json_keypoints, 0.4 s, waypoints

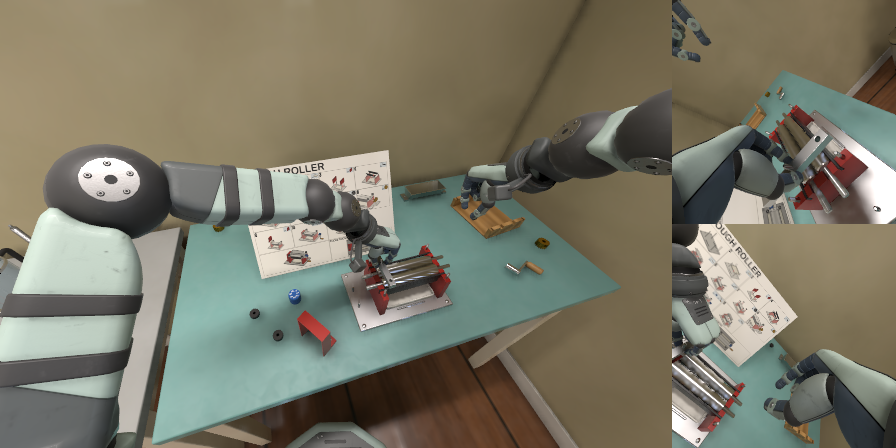R 472 -261 1171, 0 -1 -100, 98 17 0, 7, tips 12 25 104, 13 54 106, 5 36 63, -8 34 55. L 468 -116 1012, -1 0 -100, -30 95 0, 3, tips 13 -28 104, 14 -49 105, 6 -38 53, -8 -36 47. Base. Camera 136 -6 1481, 70 -1 -72, -2 -100 0
{"right": {"points": [472.2, -259.7, 1290.6, 458.7, -263.5, 1170.7, 485.6, -258.8, 1170.6], "thumb": [12.3, 24.9, 104.3], "index": [12.7, 53.5, 105.6], "middle": [5.4, 36.3, 62.6], "ring": [-8.1, 33.7, 55.5]}, "left": {"points": [469.1, -115.2, 1132.0, 464.5, -104.6, 1012.0, 471.5, -126.9, 1012.0], "thumb": [13.4, -27.7, 104.4], "index": [13.8, -49.4, 105.1], "middle": [5.7, -38.1, 52.9], "ring": [-8.3, -36.2, 46.5]}, "base": [0.0, 0.0, 0.000]}

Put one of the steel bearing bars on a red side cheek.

{"right": {"points": [471.8, -258.0, 1291.1, 458.0, -262.0, 1171.1, 485.4, -257.2, 1171.1], "index": [12.5, 53.7, 105.6], "middle": [5.3, 36.2, 62.6], "ring": [-8.1, 33.4, 54.7]}, "left": {"points": [468.5, -112.6, 1110.2, 464.7, -104.0, 990.1, 470.7, -123.1, 990.2], "thumb": [14.8, -38.6, 101.2], "index": [15.2, -39.3, 101.5], "middle": [5.7, -38.2, 53.0], "ring": [-8.3, -36.3, 46.4]}, "base": [0.2, -0.2, 0.000]}
